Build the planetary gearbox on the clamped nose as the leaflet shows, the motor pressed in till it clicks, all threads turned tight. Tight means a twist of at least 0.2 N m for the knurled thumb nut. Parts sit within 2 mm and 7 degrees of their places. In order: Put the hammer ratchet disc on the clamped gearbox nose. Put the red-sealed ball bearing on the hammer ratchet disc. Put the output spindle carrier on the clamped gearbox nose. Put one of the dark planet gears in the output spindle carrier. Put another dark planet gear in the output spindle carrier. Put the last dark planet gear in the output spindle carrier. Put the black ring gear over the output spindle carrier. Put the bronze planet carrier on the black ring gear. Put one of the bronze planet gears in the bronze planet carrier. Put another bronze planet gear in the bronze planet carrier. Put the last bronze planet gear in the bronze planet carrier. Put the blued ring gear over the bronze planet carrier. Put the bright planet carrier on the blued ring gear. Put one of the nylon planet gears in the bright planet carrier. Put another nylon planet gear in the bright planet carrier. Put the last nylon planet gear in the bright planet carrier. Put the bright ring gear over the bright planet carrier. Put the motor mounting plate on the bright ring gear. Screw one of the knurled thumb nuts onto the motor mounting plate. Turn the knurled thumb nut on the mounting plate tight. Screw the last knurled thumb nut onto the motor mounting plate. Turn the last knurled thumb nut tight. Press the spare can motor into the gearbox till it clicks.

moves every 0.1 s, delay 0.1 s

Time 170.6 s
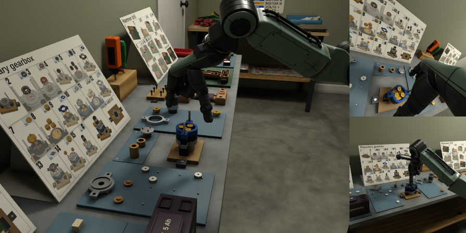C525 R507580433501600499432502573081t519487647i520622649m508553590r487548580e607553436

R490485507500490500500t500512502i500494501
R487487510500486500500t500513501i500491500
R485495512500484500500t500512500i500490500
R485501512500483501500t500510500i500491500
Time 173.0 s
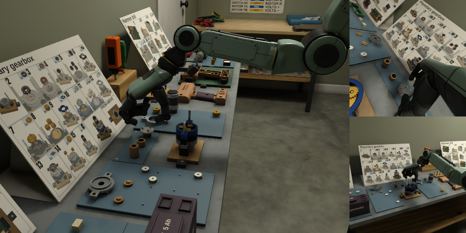C525 R479602454500600500402500479029t522523629i522590630m508552590r487548580e592548449

R500513499500501500500
R500510500
R500505500
hold
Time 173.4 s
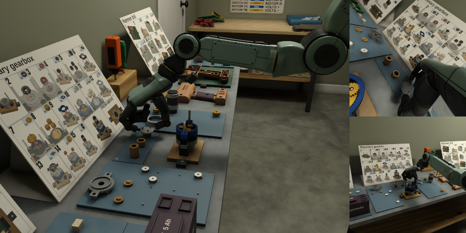C525 R479606454500600500402500480029t522523629i522590630m508552590r487548580e592548449

hold
Rt500501500i500498500
Rt501504500i501495500
hold
Rt500505500i500495500
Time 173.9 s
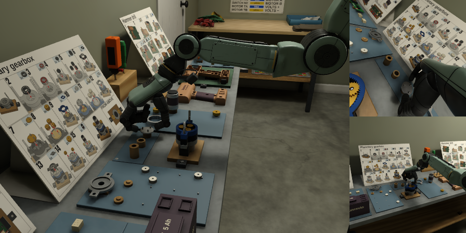C525 R479606454500600500402500480025t522525629i522586630m508552590r487548580e592548449

Ri500495500
Rt500503500i501495500
Rt500503500i500495500
Rt500499500i500499500
